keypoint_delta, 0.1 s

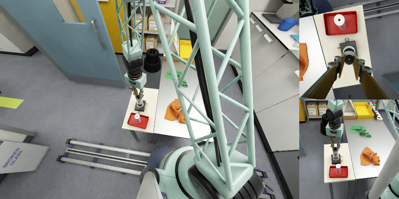R -90 686 455, 0 100 0, -89 0 46, 29. Camera 870, 0 85 52, 100 0 0

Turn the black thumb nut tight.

R500500499470500508529500492
